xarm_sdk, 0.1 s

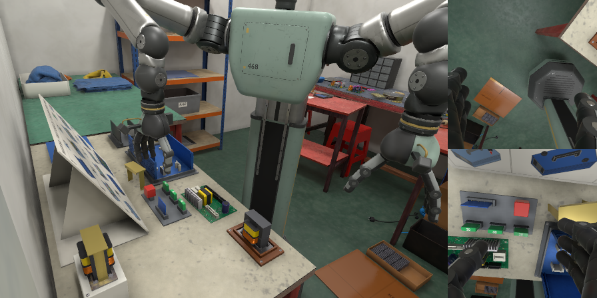R 451 -203 120, 0 1 -100, -32 -95 0, 87, tips 0 -53 145, 23 51 146, 0 52 146, -23 51 147. L 424 366 189, 0 0 -100, 0 -100 0, 126, tips 0 76 145, 23 -74 147, 0 -74 147, -23 -74 147. Base. Camera 990 237 495, -83 -36 -43, -43 90 6
right.set_servo_cartesian([451.4, -203.5, 119.9, -179.7, 0.3, -18.6])
right.set_gripper_position(586)
right.move_thumb(0.0, -52.8, 145.2)
right.move_index(23.0, 50.8, 146.5)
right.move_middle(0.0, 51.8, 146.3)
right.move_ring(-23.0, 50.9, 146.7)
left.set_servo_cartesian([424.3, 365.6, 189.3, 179.8, 0.1, 0.0])
left.set_gripper_position(850)
left.move_thumb(0.0, 75.7, 144.9)
left.move_index(23.0, -74.1, 146.5)
left.move_middle(0.0, -74.1, 146.5)
left.move_ring(-23.0, -74.1, 146.5)
base.move(0.0, 0.0, 0.0)

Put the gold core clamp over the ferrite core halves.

right.set_servo_cartesian([443.9, -262.1, 107.2, -180.1, -0.3, -16.6])
right.set_gripper_position(584)
right.move_thumb(0.0, -53.1, 144.4)
right.move_index(23.0, 51.2, 146.5)
right.move_middle(0.0, 52.2, 146.3)
right.move_ring(-23.0, 51.3, 146.7)
left.set_servo_cartesian([424.4, 364.7, 189.9, 180.0, 0.1, 0.0])
